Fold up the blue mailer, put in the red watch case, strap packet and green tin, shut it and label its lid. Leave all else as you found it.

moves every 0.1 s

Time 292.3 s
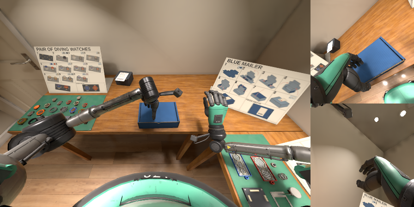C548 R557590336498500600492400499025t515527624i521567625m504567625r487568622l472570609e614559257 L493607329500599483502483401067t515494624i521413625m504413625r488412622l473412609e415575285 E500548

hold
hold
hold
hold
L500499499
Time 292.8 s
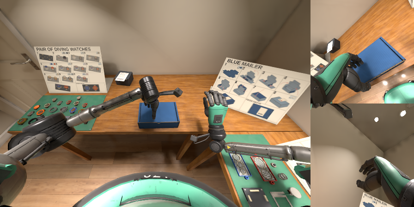C548 R557590336498500600492400500025t515527624i521567625m504567625r487568622l472570609e614559257 L494607329500598483502483402067t515494624i521413625m504413625r488412622l473412609e415575285 E500548

hold
L500499499
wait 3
Lt500501500i500498500m500499500r500501500
Lt500506501i501493501m500495501r500513497l500503501
Lt500513500i502486500m501488501r501536482l504529498
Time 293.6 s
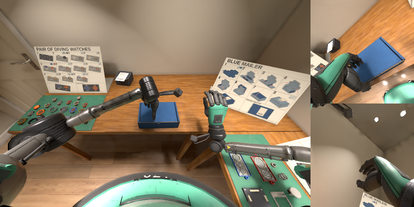C548 R557590336498500600492400500025t515527624i521567625m504567625r487568622l472570609e614559257 L494607329500598483502483402071t515496625i521409626m504411625r488417621l473412610e415575285 E500548

Lt500515498i502486499m502484500r502544459l507549478
Lt500511498i502493499m502487499r502528454l505541455
Li501496499r501510467l502517457
Ll500499475
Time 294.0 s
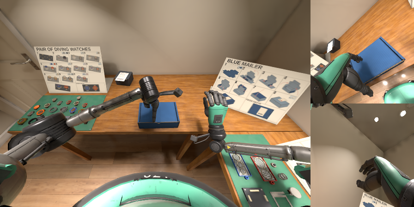C548 R557590336498500600492400500025t515527624i521567625m504567625r487568622l472570609e614559257 L494607329500598483502483402096t515512623i524396625m506394625r490459571l479463569e415575285 E500548

Ll500499493
R500500500499500500500t500497500i500503500m500502500r500502500l500502500 L498499502501500500500t500498500i500504501m500503500r500500498l500499496
R499500502487498498500t500493500i500507500m500507500r500507500l500507500 L485496514508500500500t500493501i500510501m500509500
R498500505474496497500 L469493529516500500500t500488501i500512500m500513500
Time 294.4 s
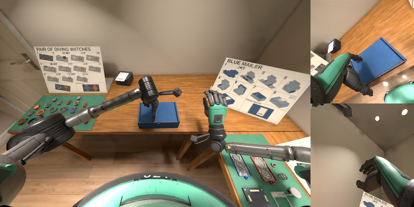C548 R557591337498506600491401505032t515524624i521570625m504570625r487571622l472573610e615557255 L492607331500599486502486401095t515509624i524400626m506398625r490460567l478461560e413575285 E500548

R497499506465495496500 L458491538522500500500t500485501i500511500m500513501
R496499506463495496500 L456491540523500500500t500487500i500511500m500513500
R496499506463495496500 L456490540523500500500t500488500i500513500m500512500
R496501507464494496500t500498500i500502500m500502500r500501500l500502500 L457491540523500500500t500486500i500512500m500512500e468489481
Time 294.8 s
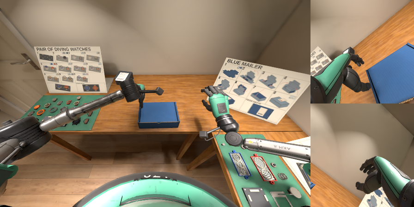C548 R556593339494552585485415551039t515520624i521574625m504574625r487575622l472577609e622544244 L475603349500599517502517401061t515492624i524416625m506415625r490460566l478461559e399571278 E500548

R496501506467494497500t500492500i500507500m500507500r500507500l500507500 L462493536521500500500t500487500i500512500m500512500e473490482
R496500505472495497500t500490500i500510500m500510500r500510500l501507500 L468494531518501500500t500490500i500512500m500512500
R496500505475495497500 L473495527515500500500t500491500i500505500m500507500
R496501506477494496500l500504500 L481497518510500501500t500498500i500505500m500505500
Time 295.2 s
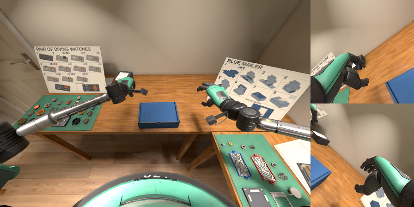C548 R555595340492580560478440577056t515512624i521582625m504583625r487583622l473584610e623538240 L463600361500592539501539408035t515479624i524430625m506429625r490460566l478461559e390568272 E500548

R496501506478493496500 Lt500497500m500503500
R495502506478491495500 L499499501501500500500
R494504505479487492500 Lt500499500
R492505505481481490500 Lt500497499i500502499m500502499
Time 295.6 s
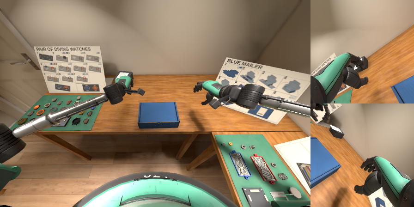C548 R553597342494596528463472589060t515510624i521584625m504585625r487585622l473587610e622538247 L459599364499590544501544410028t515475624i524433626m506432625r490460566l478461559e389568271 E500548

R490506504482476489500 Lt500498500i500500499m500501500
R488506503484471488500e488493536 Lt500499500i500499500
R486507502486468487500e485494538 Lm500499501
R486506502487468487500
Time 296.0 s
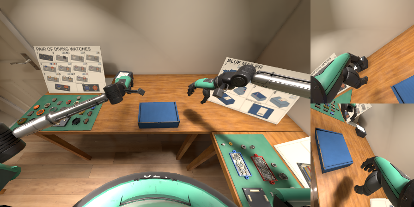C548 R549599343505600505430499571060t515510624i521584625m504585625r487585622l473587610e617536260 L459599364499590544501544410026t515474624i524432625m506433625r490460566l478461559e389568271 E500548

R486507501487468487500
R486507501487467487500
R489506500490474490500
R494503500495486495500
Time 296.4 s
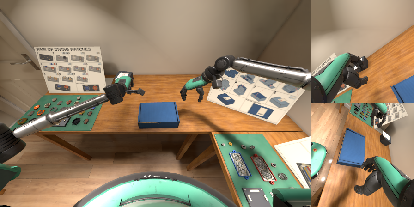C548 R544602343521597493409522534060t515510624i521584625m504585625r487585622l473587610e608536275 L459599364499590544501544410026t515474624i524432625m506433626r490460566l478461559e389568271 E500548

hold
R501499499500500500500
hold
hold
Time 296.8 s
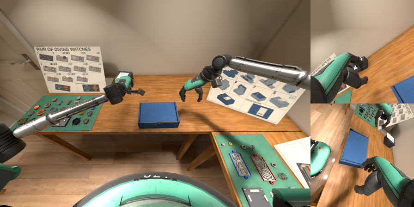C548 R544602343523597493408524531060t515510624i521584625m504585625r487585622l473587610e607536277 L459599364499590544501544410026t515474624i524432625m506433626r490460566l478461559e389568271 E500548

hold
Re500501500 Le499502501
R500499500e501503500 L500499500e498505502
Re501507500 Le498508503
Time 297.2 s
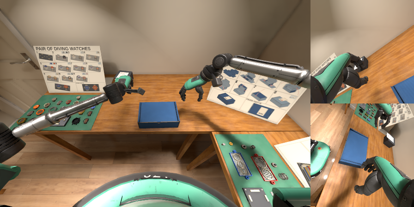C549 R544601343523597493408524531060t515510624i521584625m504585625r487585622l473587610e607535276 L459598364499590544501544410026t515474624i524432625m506433626r490460566l478461559e389567271 E500548

Re502509500 L500498500e498509503
Re502510500 Le498510503
Re502512500 Le498511504
R500498500e502514500 L500499500e498513505
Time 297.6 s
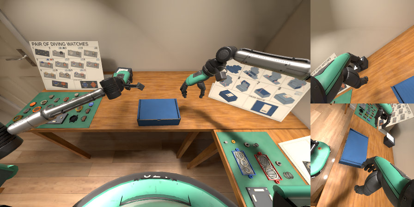C549 R544595341522597493408524531060t515510624i521584625m504585625r487585622l473587610e608533275 L459592363499590544501544410026t515474624i524432625m506433626r490460566l478461559e388565271 E500548

Re502515501 Le498515506
Re502516501 Le498516506
Re502516501 Le498516507
Re502516502 Le498516507
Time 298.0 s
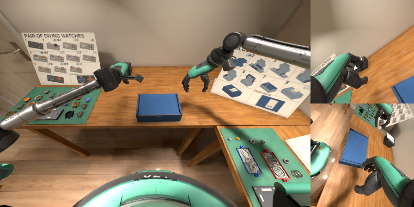C550 R544585339522597493408523531060t515510624i521584625m504585625r487585622l473587610e609531273 L459583361499590544501544410026t515474624i524432625m506433626r490460566l478461559e387562272 E500548

R500499499e502517502 Le499517508
Re502517502 L500498500e499517508
Re501517503 Le499517509
Re501518504 Le499517509
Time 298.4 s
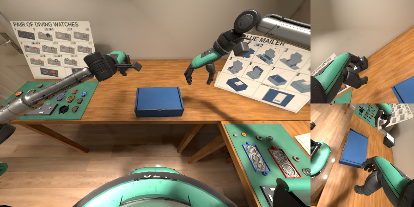C552 R544575336522597493408523531060t515510624i521584625m504585625r487585622l473587610e610527271 L459572358499590544501544410026t515474624i524432625m506433626r490460566l478461559e387559272 E500548

R500500500e501518504 Le500517510
Re501518504 L500499501e500517510
R501500499e501517504 Le500516510
Re501515504 Le500514509
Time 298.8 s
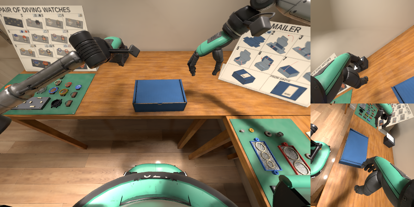C554 R544566333522597493408523531060t515510624i521584625m504585625r487585622l473587610e610526269 L459563355499590544501544410026t515474624i524432625m506433626r490460566l478461559e387557273 E500548

Re500512504 L500500500e500512508
R499500500e500510504 Le501510506
Re500508503 Le501508505
R500501500
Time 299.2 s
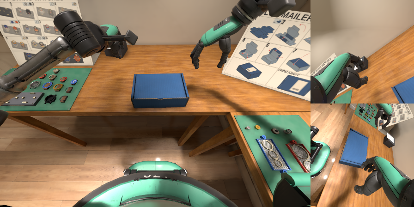C555 R544559331522597493408523531060t515510624i521584625m504585625r487585622l473587610e610522268 L459556352499590544501544410026t515474624i524432625m506433626r490460566l478461559e387554273 E500548

Re500504502 Le500504502
L500500500
hold
hold
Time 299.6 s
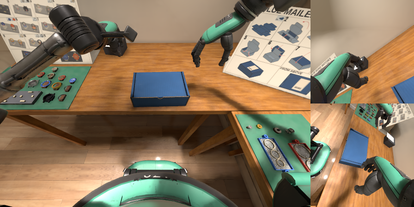C556 R544557330522597493408523531060t515510624i521584625m504585625r487585622l473587610e610522268 L459554352499590544501544410026t515474624i524432625m506433626r490460566l478461559e387553273 E500548

hold
L484508515509500500500
L468514531517500500500
L457518539522500500500
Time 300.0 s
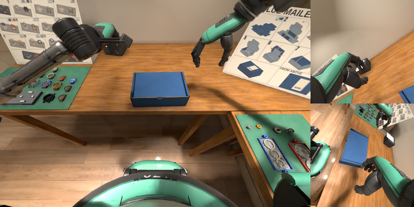C556 R544558330522597493408523531060t515510624i521584625m504585625r487585622l473587610e610522268 L453557358499584554501554416026t515474624i524432625m506433626r490460566l478461559e383554268 E500548

L457517539523500500500
L458518539523500500500
L459519540523501500500e498515485
L461522540522501501500e506521492
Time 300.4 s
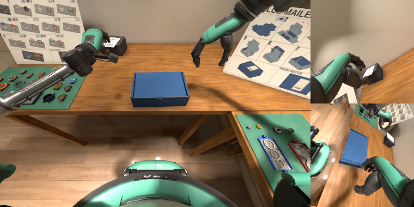C556 R544558330522597493408523531060t515510624i521584625m504585625r487585622l473587610e610522268 L437562375499564577502577436026t515474624i524432625m506433626r490460566l478461559e380558259 E500548

L465526541520501501500e516530500
L475534540514500500500e526535508
L486540537507500500500
R500500500 L496529523
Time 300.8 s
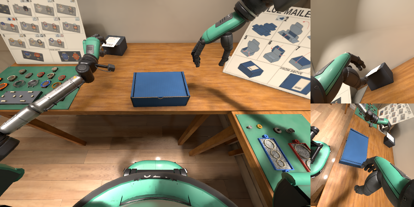C556 R544558330522597493408524531060t515510624i521584625m504585625r487585622l473587610e611522268 L427571390500548588501588452026t515474624i524432625m506432626r490460566l478461559e388570261 E500548

L500513509
hold
hold
hold
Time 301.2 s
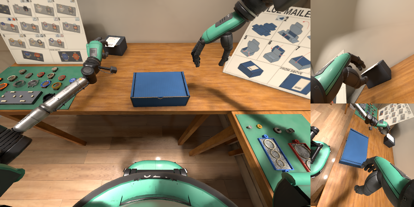C556 R544557330522597493408524531060t515510624i521584625m504585625r487585622l473587610e610522268 L426577394500547588501588453026t515474624i524432625m506432626r490460566l478461559e391572262 E500548

L500502510t500499500m500502499
L500502521t501494499i500503500m500504499r500500499
L500501526t500499500i500501500m500501500
L500501524t500494499i500503499m500503499
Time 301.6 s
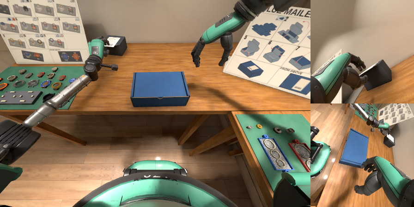C556 R544558330522597493408524531060t515510624i521584625m504585625r487585622l473587610e610522268 L426577400500547588501588453021t516470624i524434625m506435625r490460566l478461559e396573267 E500548

L500500515t499501500i500501500m500499500r500500501
L500499506
Lt500503501
Lt500499500i500502500m500502500
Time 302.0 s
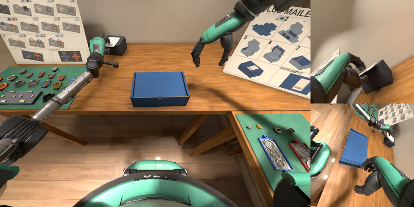C556 R544558330522597493408524531060t515510624i521584625m504585625r487585622l473587610e610522268 L426577404500547588500588453021t515471624i524435625m506434625r490460566l478461559e399573270 E500548

Lt500496500i500504500m500504500
Li500504500m500504500
Lt500496500i500504500m500504500
Lt500497500i500505500m500504500
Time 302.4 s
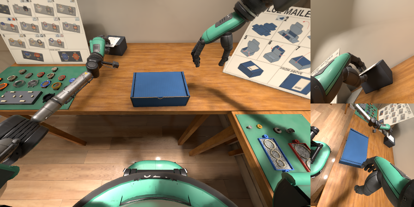C556 R544558330522597493408524531060t515510624i521584625m504585625r487585622l473587610e610522268 L426577404500547588501588453013t515467624i524439625m506439625r490460566l478461559e399573270 E500548

Lt500497500i500505500m500504500
Lt500497500i500505500m500504500
Lt500497500i500505500m500504500
Lt500497500m500504500
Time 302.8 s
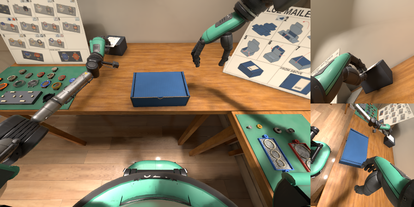C556 R544558330522597493408524531060t515510624i521584625m504585625r487585622l473587610e610522268 L426577404500547588501588453004t515463624i524445626m506444625r490460566l478461559e399573270 E500548

Lt500497500i500500499m500505500
Lt500496500m500502500
Lt500497499i499504499m500502499r500500499
Lt501491497i498507499m500505497r500500498l501500498
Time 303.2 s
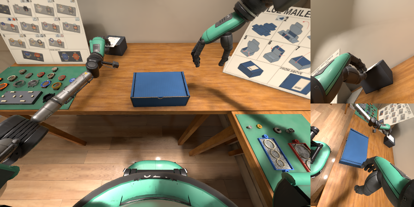C556 R544558330522597493408524531060t515510624i521584625m504585625r487585622l473587610e610522268 L426577404500547588501588453001t515462625i524445625m506445626r490460566l478461559e399573270 E500548

Lt502485494i498510497m499508495r500500497
Lm499509495r500500497l501500497
Lr500500497
Lr500500497l501500498
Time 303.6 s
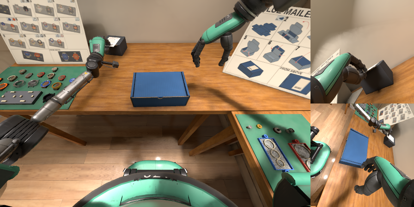C556 R544558330522597493408524531060t515510624i521584625m504585625r487585622l473587610e610522268 L426577404500547588501588453000t515460624i524447625m506446625r490460563l479461556e399573270 E500548

Lr500500497l500500498
Lr500500497l500500498
Lr500499497l500499498
hold
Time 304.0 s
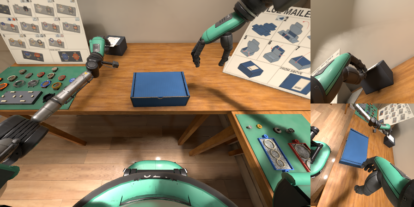C556 R544558330522597493408524531060t515510624i521584625m504585625r487585622l473587610e610522268 L426577404500547588501588453000t515460624i524447625m506446625r490460559l479460553e399573270 E500548

hold
L499497497t501487495r500499498l500499498
L499492494
L498486491497500500500
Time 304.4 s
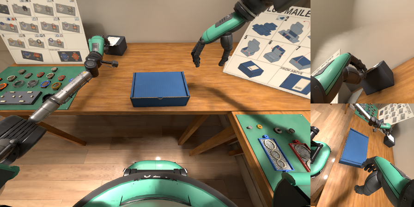C556 R544558330522597493408524531060t515510624i521584625m504585625r487585622l473587610e610522267 L426575403500547588501588453000t515459623i524448625m506447625r490459557l478459551e398573269 E500548

L498480486496500500500i497509496m499507496r500499499l500499499
L497476484495500500500
L497478484494500500500
L497477484494500500500m500506497r499498500e476471493
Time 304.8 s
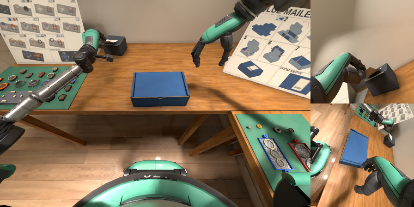C556 R544558330522597493408524531060t515510624i521584625m504585625r487585622l473587610e610522268 L425567397499554584501584446000t515459623i523449625m505448624r490458556l478458551e389566267 E500548

L497479484494500500500
L498485489496500500500
hold
hold
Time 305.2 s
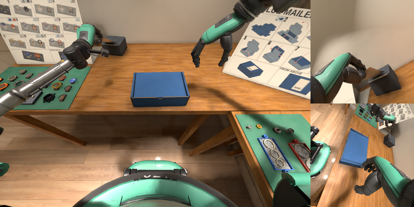C556 R544558330522597493408524531060t515510624i521584625m504585625r487585622l473587610e610522268 L424562393499557582501582443000t515459623i523449625m506448624r490457556l478458550e384558265 E500548

hold
hold
hold
R490512501 L502481479
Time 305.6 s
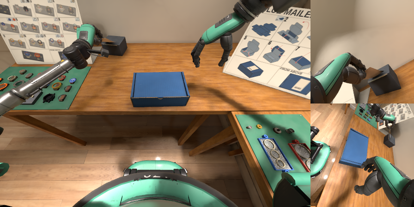C556 R544558330522597493408523531060t515510624i521584625m504585625r487585622l473587610e610522268 L424562393500557582501582443000t515459623i523449625m506448624r490457556l478458550e384558265 E500548

R482523503499500499500 L507466458
R484520501499499499500 L523468448501499500500
R494507500 L540483451502497500500
L553495455502496500500e505509504
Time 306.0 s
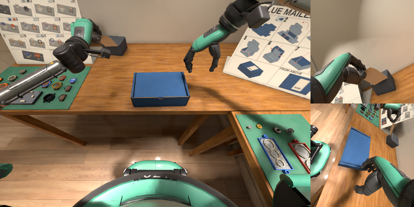C556 R539564331524597492408525530060t515510624i521584625m504585625r487585622l473587610e609524271 L435552374497556583502583444000t515459623i523449625m506448624r490457556l478458550e378554258 E500548

L559500458502496501500e513516513
L560502460502496501500e521523519
L560502459502496500500e529528522
L559502458502496500500t501488495m500505498e536531524
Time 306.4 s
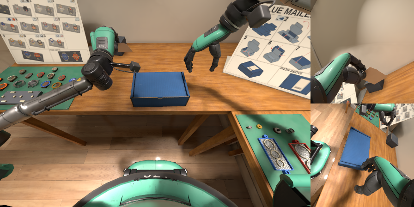C556 R539564331523597492408525530060t515510624i521584625m504585625r487585622l473587610e608524271 L458553357493553584505585447000t515459623i523449625m506448624r490457556l478458550e385562264 E500548

L560503458503496500500e543532526
R500500500 L560503459503496500500e551532526
L560503459502496500500e557529524
L560502459502496500500e563525521
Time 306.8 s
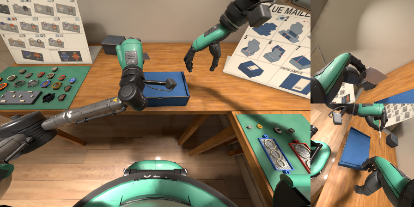C556 R539564331523597492408525530060t515510624i521584625m504585625r487585622l473587610e608524271 L481554340488550586507586450000t515459623i523449625m506448625r490457556l478458550e404574273 E500548

L560502458503496501500e569527512
L560503458503496501500e576535495
L556503460502496500500e572530488
L536501474e546516491
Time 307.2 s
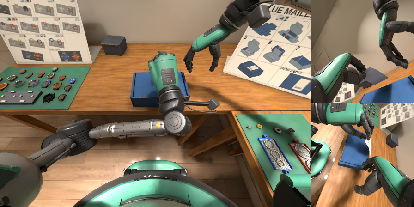C556 R539564331523597492408525530060t515510624i521584625m504585625r487585622l473587610e608524271 L504555325483547586509588454000t515459623i523449625m506448625r490457556l478458550e432586274 E500548

L515499489
L501500499500500500500
L498500501
hold
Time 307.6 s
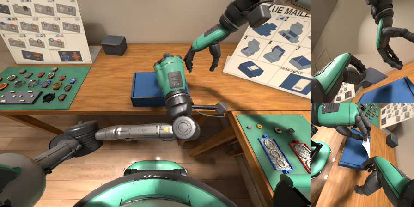C556 R539564331523597492408525530060t515510624i521584625m504585625r487585622l473587610e609524271 L505555324482547586510588454000t515459623i523449625m506448625r490457556l478458550e437587273 E500548

hold
hold
hold
R500500500
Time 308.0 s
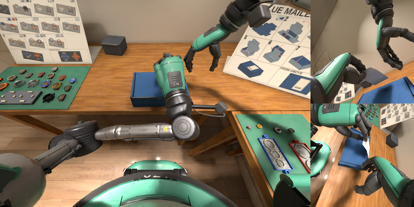C556 R539564331523597492408525530060t515510624i521584625m504585625r487585622l473587610e608524271 L505555324483547587510588454000t515459623i523449625m506448625r490457556l478458550e437587273 E500548

hold
hold
hold
R486501500 L501511497
R471503501 L502521494e497510486
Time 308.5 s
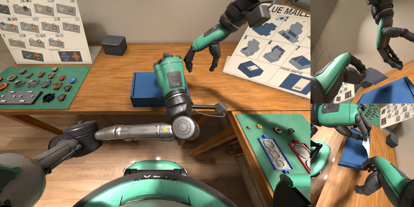C556 R538564331523597492408524531060t515510624i521584625m504585625r487585622l473587610e608524272 L505556323483547587510588454000t515459623i523449625m506448625r490457556l478458550e436587273 E500548

R461504502 L502525492e498515479
R464504503 L500522491
R477502501 L500521490503500500500
R491501500 L501519490506500500500
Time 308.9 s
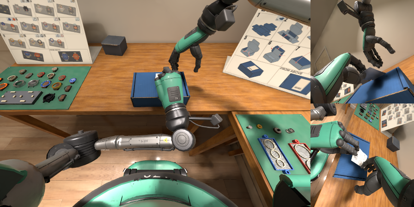C556 R525566332524597492408525530060t515510624i521584625m504585625r487585622l473587610e601523279 L506566320483546587510589455000t515459623i523449625m506448625r490457556l478458550e435592266 E500548

L501519490509500500500e493507488
L501517490511500501500t501489496m499506497e494509484
L500511493508500501500e496507487
L500504497
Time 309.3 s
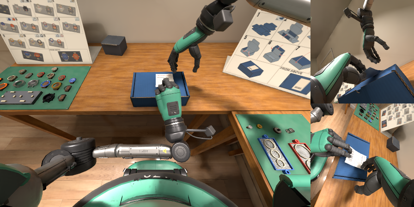C556 R524566332523597492408525530060t515510624i521584625m504585625r487585622l473587610e601523279 L506572317482535592509594467000t515459623i523449625m506448625r490457556l478458550e432595261 E500548

R500499500
hold
hold
R481505498e491497508
